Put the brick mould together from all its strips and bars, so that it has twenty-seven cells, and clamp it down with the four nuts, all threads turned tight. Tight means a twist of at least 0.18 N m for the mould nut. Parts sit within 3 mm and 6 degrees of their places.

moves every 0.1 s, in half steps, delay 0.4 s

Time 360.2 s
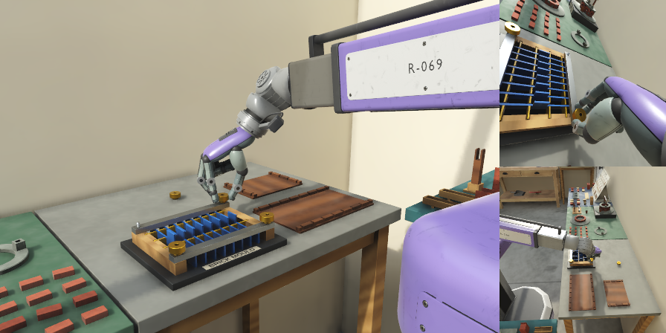C516 R485570451501600499400501501017t516531621i525563623m506564622r492528568l484530559e525516433

R502498501503602500500r499501498
R503498502501606498500
R503498502501610498500
R503498502501612498500
R503498502501612498500
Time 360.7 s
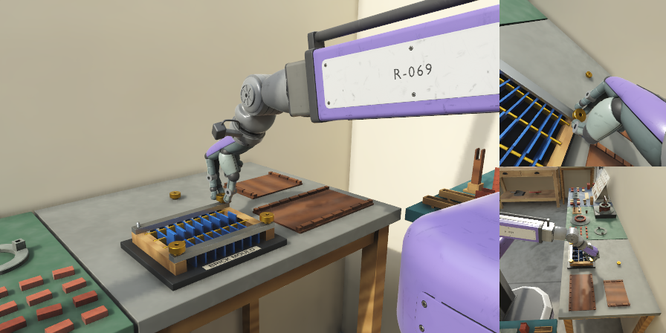C516 R485570451500600499444501583017t516531622i525562623m506564622r492528565l483531556e519515411

R504498501501614498500
R504498501501612498500i498493498m501494498
R504498501498612499500t501511496i498494498m501495498
R504498501498612499500t501505499i499498500m500498500r500500499
R503498500498606499500t500501500i501500500m499500500r500499500
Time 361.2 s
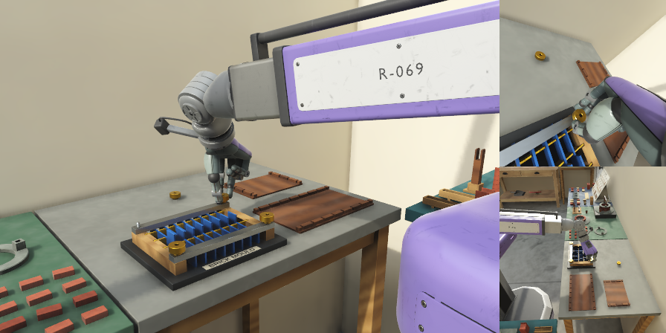C516 R485570451499600499527501596017t515531622i525562623m505564622r492529564l483531556e497516407

R503498500498538499500t501500500i501501500m499501500r499500500
R503498500497456500500i500501500r500501500
R504500498497404500500t500499499i500502500m500501499r500501500
R504498498499390502500t500498500i500503501m500502500r500500499
R503498500499386502500t499496499i500506500m500505500r500500502l500500502
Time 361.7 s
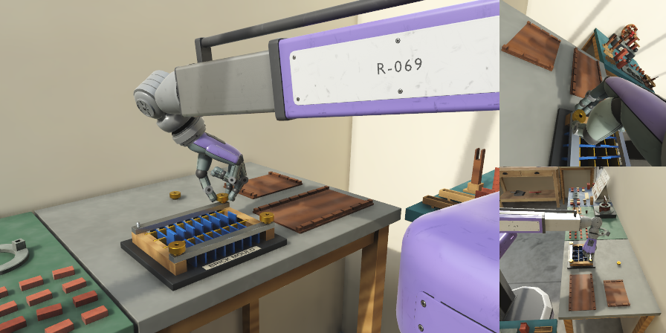C516 R485570451500600501598500521019t514529622i524562623m506564623r492529564l483531556e477516424

R503498500500388503500t499496500i499506500r500500503l500500504
R503498500502386501500t500498500i499504500r500499506l500500509
R503498500500386503500m501501500r499501508l499501510
R503498500500388503500t500501500l499501506
R503498500500392503500r500502505l500501504
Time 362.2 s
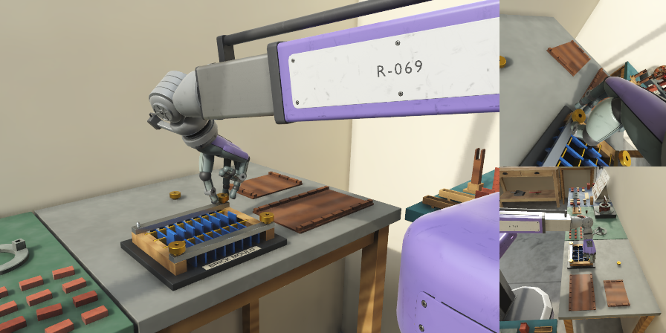C516 R485570451500600499562501578025t515526622i525566623m506567622r492529565l483531557e489516411

R503498500502394504500
R503496502502398504500r500501502l500501502
R503496502499396504500l500500503
R502496504499392504500l500500503
R502496504499388504500l500500501
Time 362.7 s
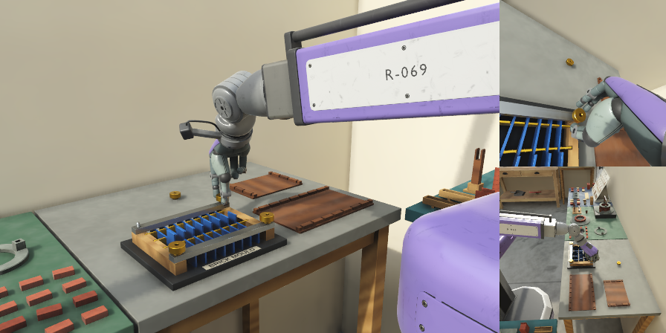C516 R485570451502600499468502595030t515524622i524570623m506570622r491530575l482532567e513515408

R500496503499388504500l500500501
R500496503498386503500
R500496503499388502500
R500496503499386502500
R502496501498388503500
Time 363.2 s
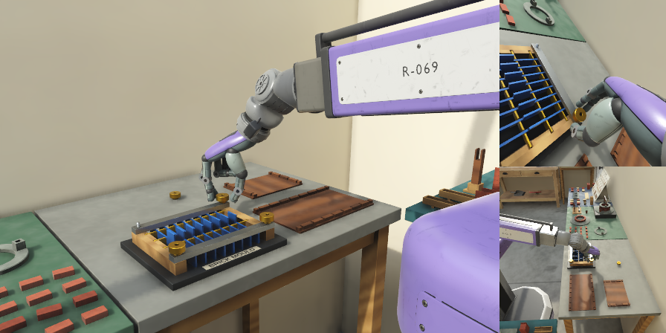C516 R485570451501600500405501530030t515525622i524570623m507570622r491531578l482532570e525516425

R502498501496388502500t500503500i500494499m500498500
R502498501497388500500t500505500i500493499m500496500
R500496503497410500500
R499496502497456500500t500504500i500497500m500496500
Rt500504500i500502500m500496500
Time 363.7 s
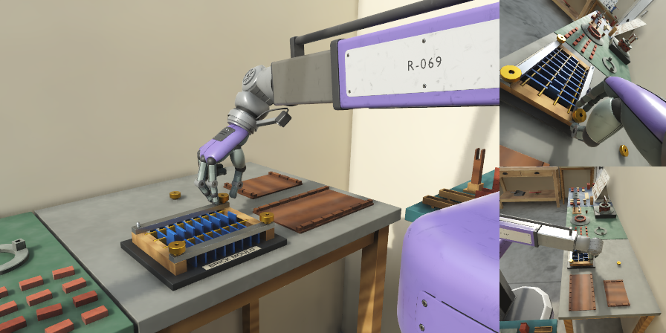C516 R485570451500600501424501435030t515525622i524570623m507570622r491531578l482532570e516516449

R503498500500498500500t500502499i499500500m500499500
Rt501508497i499497499m500498499r500499497l501500498
Rt501509497i499496499m499497498r500499496l502499496
R503498500500524500500t500506499i500498500m500498499r500499496
R501498498502566501500t500507498i500497500m500497499r500499496l502500496
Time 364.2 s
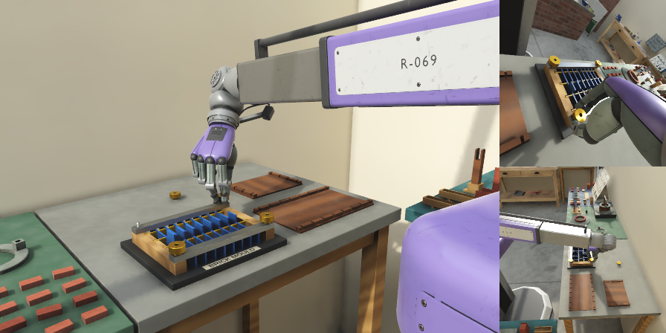C516 R485570451500600499474500404021t515529622i524564623m507565623r491531578l482532570e502517458

R501498498502598501500t501508498i499496499m500496499r500499496l502500496
R501498498500612500500t501508497i499495499r500499496l501499496
R503498500499614502500t502510497m499494498r500499496l501499496
R503498500502612501500t502511496i499494498r500499496l500499496
R503498500502612501500t502512496r500499496
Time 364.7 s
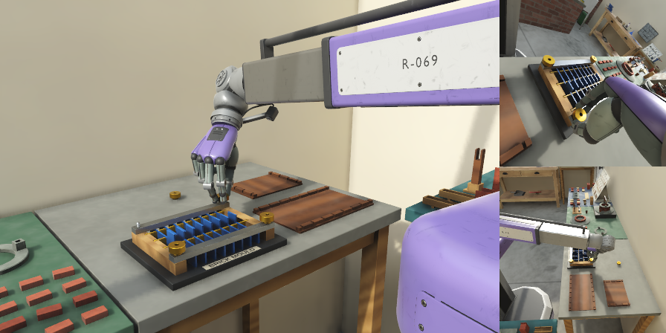C516 R485570451501600500455500410019t515531621i524565623m506566622r492530574l483531566e507516456

R501498498502612501500t502513496i499493499m500492498r500499496l500500498
R501496498502612501500t501513496i499493499r500500496
R500498500503612500500
R502498501503610500500m500493497r500500497l500501499
R503498500503606500500
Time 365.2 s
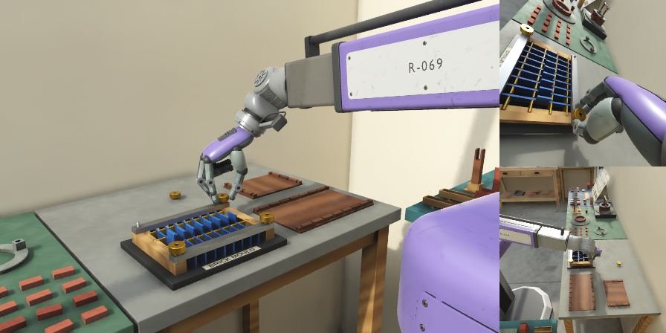C516 R485570451501600499402501479018t515531621i524564623m506565622r492529569l483530560e524516437

R502498501503602500500
R500498500503602500500
R502498501503606500500r500501498
R502498501501610498500
R503498502501610498500
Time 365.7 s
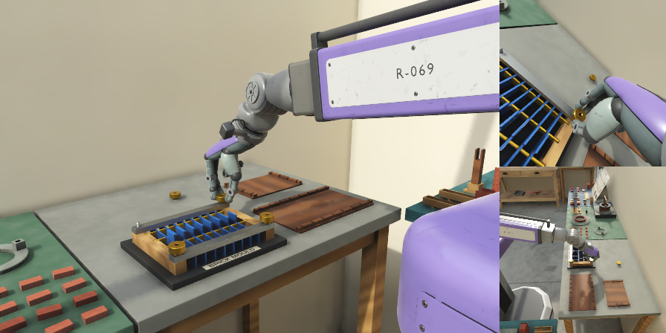C516 R485570451500600498436501577018t515531621i524564623m506564623r492528565l483531557e521515413

R503498502500612497500
R503498502500614497500
R503498502498614499500
R502498501498612499500t502510497i499497499m500496499
R502498501498614499500t501503500i500499500m500499500r500500499
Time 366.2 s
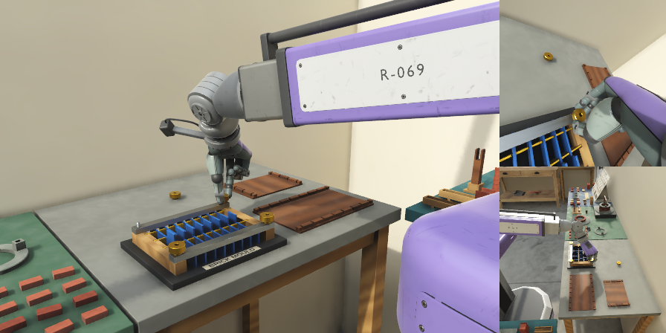C516 R485570451499600499515501599018t514531622i524563623m506564622r492529564l483531556e500516406

R503498500497586498500t501500500i500501500m500501500r500499500
R503498500497506498500t501500500i500501500r499500500
R503498500497430500500t501499499i500502500m500501499r500501500
R504498498497394500500i500502500r500501500
R504498498500390500500t500497500i500504500m500504500
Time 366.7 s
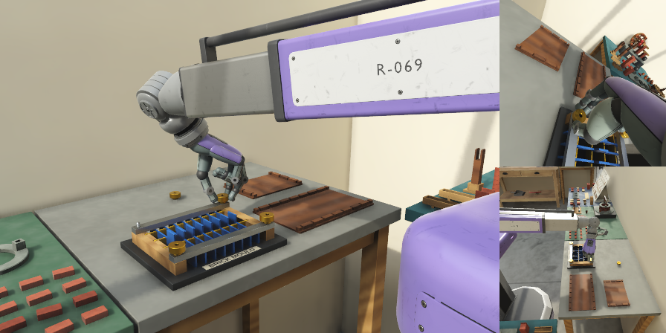C516 R485570451499600501595500531019t513530622i524563623m506564623r492529564l483531556e479516422

R504498498500386500500t500497500m500503500r500500499
R504498498500386500500
R501498498500388503500t500499500i500502500m500501500r500500503l500500502
R501498498500390503500i500502500m500501501r500499506l500500509
R504498498500390503500r499501509l500500506
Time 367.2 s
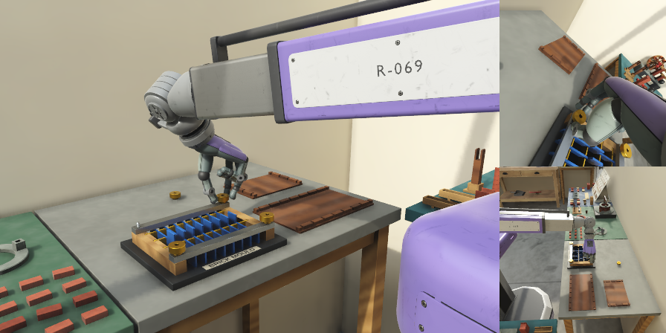C516 R485570451500600500571500571025t514526622i524565623m506566622r492529565l483531557e487516413

R503498500500392503500t501500500i500501500l500501509
R504498501500396503500r499502505
R503498502500398503500m500501500l500501506
R503498502500396503500r500501503l500501502
R500496503499392504500l500501502
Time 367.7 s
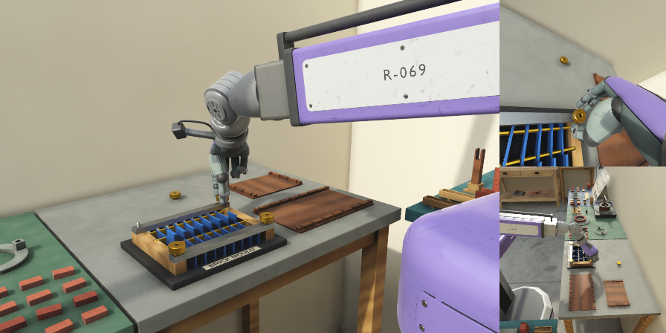C516 R485570451501600499479501598030t514525622i524569623m506569623r492529571l483531563e511515407

R500496503498388503500l500501502
R500496500498386503500
R500496500498386503500
R502496501498386503500l500500501
R500496503499388502500
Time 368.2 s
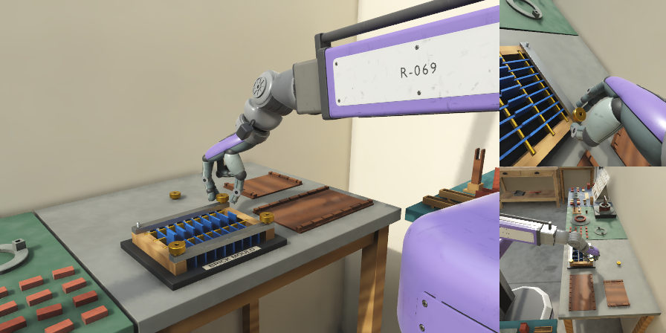C516 R485570451501600500409501541030t515525622i524569623m506570623r491531578l482532569e525516422

R502496501497386500500t500501500m500498500
R500496500497388500500t500505500i500497500m500495500
R500496500497392500500m500495500
R500496500497428500500t500504500i500497500m500495500
R500496500497468500500t500504500i500497500m500499500
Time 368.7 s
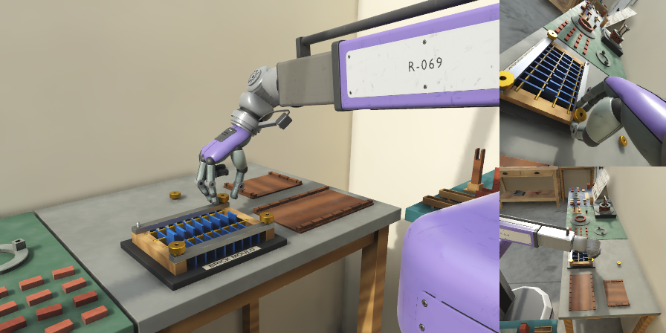C516 R485570451500600501417501445030t515525622i524569623m506570623r491531578l482532570e518516447

Ri500497500
Rt500499500i500497500
R503498500500504500500t500503499i499500500m500495499r500500499
R503498500500538500500t501509497i499498499m500493498r500499496l501499497
R503498500500578500500l502499496
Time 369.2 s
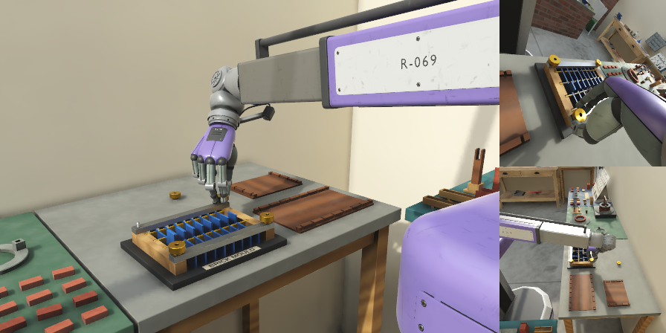C516 R485570451500600500474500404021t515529622i524566623m506566623r491531578l482532570e502516457

R503498500500602500500t501509497i499496499r500499496
R503498500500608500500t501510497i499495499m500493497r500499496l502500496
R501498498500610503500t501511497m500492497r500499496l501499496
R501498498500608503500t501512496i499494499m499491497r500499496l501499496
R503498500502608501500r500499496l501499496
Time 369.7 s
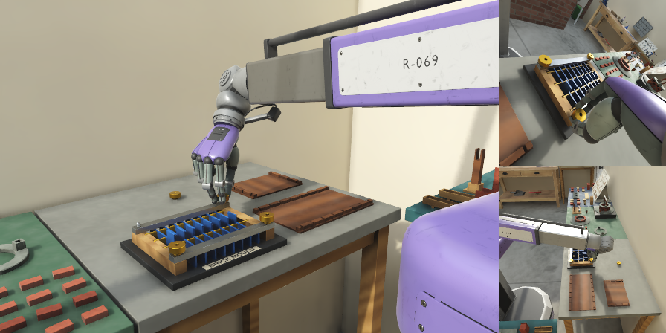C516 R485570451500600500457500410019t515531622i524565623m506565623r492531577l482532569e508516455

R502498501502608501500r500499496l501500497
R503498500502608501500t500513496m500492497r500499496l500500497
R503498500503608500500r500499496
R501498498503606500500
R500498500502602501500m500493497r500500497l500501499
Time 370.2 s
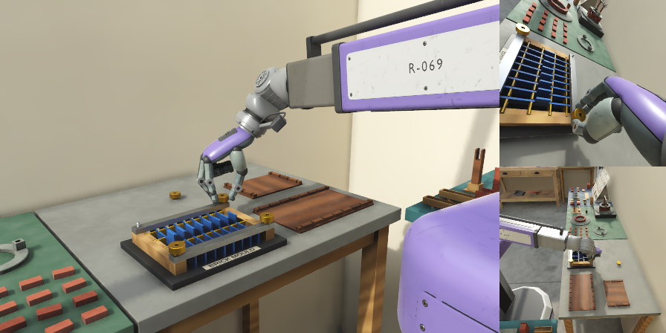C516 R485570451501600499400501493018t516531621i523564623m506564623r492529571l484530561e524516435

R500498500502602501500
R502498501501602498500
R502498501501606498500t504512496i499493498m500494498r500501497l501500500
R499498502501608498500
R499498502501610498500t507513495m500495498
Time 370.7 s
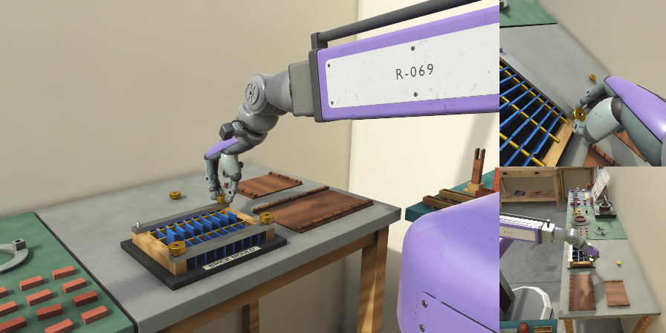C516 R485570451500600499436501577017t514532621i524565623m506563623r492528567l483530558e521516412

R499498502500606500500
R499496502500580500500t511513496i499496499
R499496502500538497500
Rt514514496i499495499m500497499
R499498502
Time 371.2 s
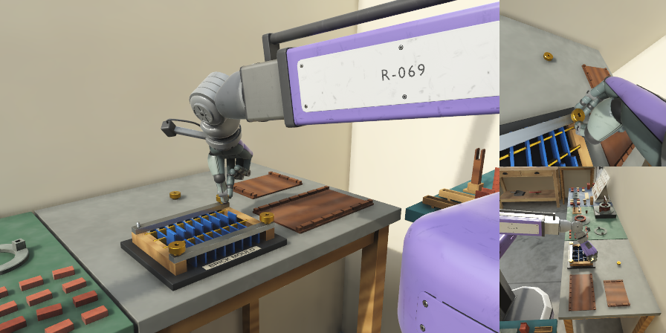C516 R485570451499600500514500599016t509532621i524563622m506562622r492529564l483531557e501516406

Rt515515495i499494499
R498500503497502500500t516524490i498489497m499493497
Rt516528487i498486496m499491496
hold
R498498503499502502500t517528486i498486495m500494497
R496498505499534502500m500495498
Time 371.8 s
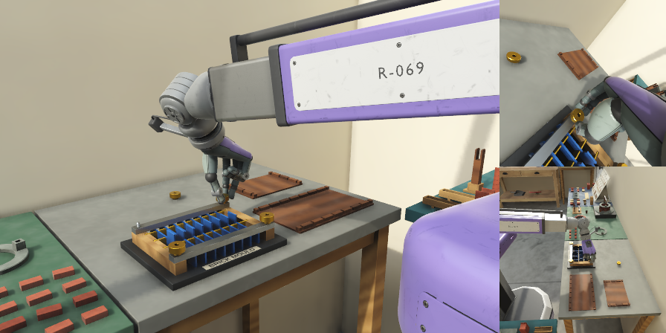C516 R486570451500600501555499583015t509532621i524564622m506560622r492529564l483531557e492516409

R495500506497578500500t517526487m500496498
R494498508497606500500t508524489i498489497m500493497
R494498511498614499500
R496498512498584499500t512526489i498488497m500489496
R496496509498540499500t515523491i498488497
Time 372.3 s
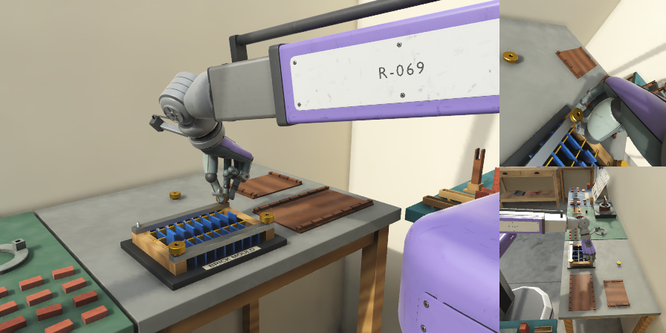C516 R486570450500600501558500582012t510533621i524563622m505558620r492529564l483531557e490516410

Rt516520493i498489498m501489496
Rt516516495i498491498m501491496
Rt512504500i498494498m500493497
R498502509t511500502i498496499m500495498r499500500l500500502
Rt511490504i499502500m501502499r499500503l500500505
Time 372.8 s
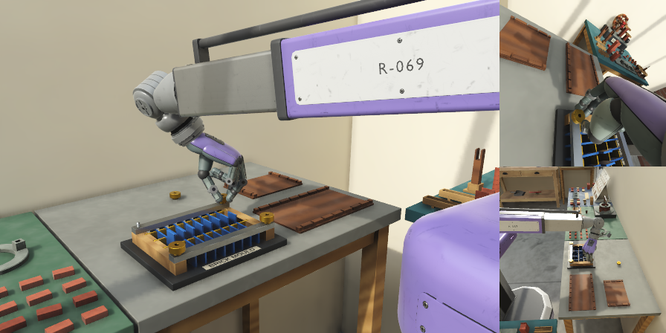C516 R485570451500600501599499516006t500539618i524561622m505559622r492529564l483531557e477517425

Rt511481506i500507500m501509500r499502510l500501511
Rt511479506i500508500m501510500r500501508l500501508
Rt514478507i500507501m500508501
R499508504497498500500t518479506i500503500m500503500r500501503l500500502
R500510500497466500500t516481505i500501500r500501503l500500502
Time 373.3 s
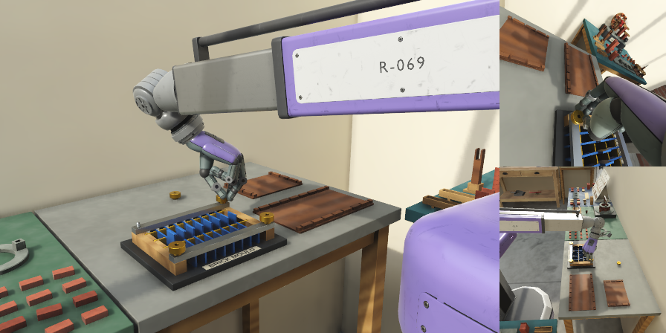C516 R485569451500600501599500515000t502546615i524562623m506560623r492529566l483531558e477516426

R501506498497424500500t508491502l500501502
R504498495500394500500t498503500r500501502l500501504
R505496496500384500500t494506499
R504496495500384500500t495509499i500497500m500497500
R504498495500384500500t497507499i500496500m500496500
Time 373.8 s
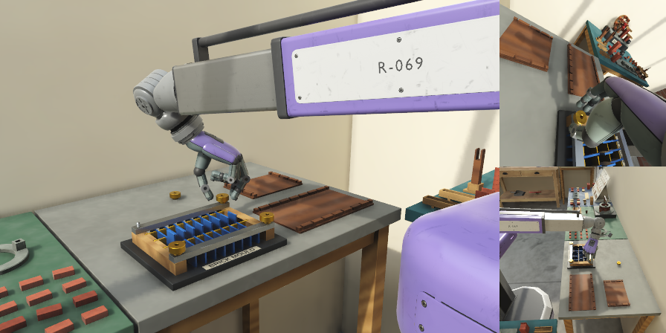C516 R485570452500600500597500524035t519520623i524570623m506570623r492531576l483531566e477516425

R505498496502416501500t499506499i500496500
Rt500505500i500496500m500496500
Rt500501500i500498500m500501500
R503498500499498502500t500504499m500499500r500499498
Rt501510497i499497499m500497499r500499496l500500497
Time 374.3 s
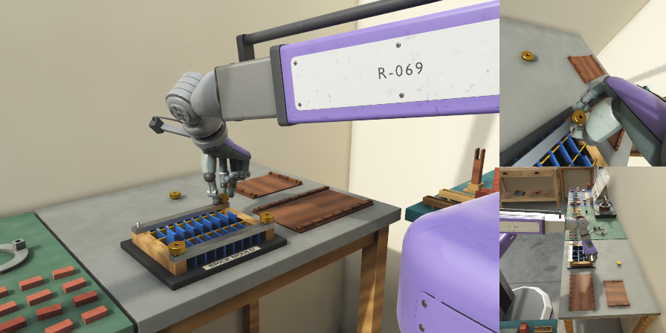C516 R485570451500600500543500590029t516525622i524569623m506569622r492532578l482532570e497516407

R503500500500500500500t501511496i499496499m500495498l501499496
Rt501507498i500498499m500498499r500499496
R502498501500502500500t501508497i500498499m500499499r500499496l501499496
R502498501500534500500t501510497i499496499m500498499r500499496l501500496
R502498501500576500500t501511496m500497499r500499496l501500496
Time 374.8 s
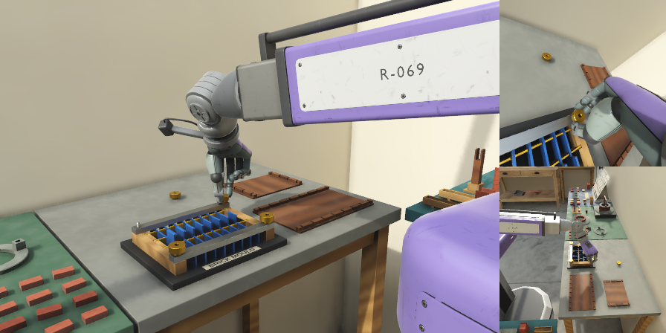C516 R485570451500600500517500599022t515528622i524565623m506566622r492531578l482532570e502515406

R502498501500572500500t502512496i499495499r500499496l501500496
R502498501500538500500t504512496m500497499r500499496l501500496
Rt507512496r500499496
Rm499496498r500499496l500500498
Rt508513496m499495498r500500496
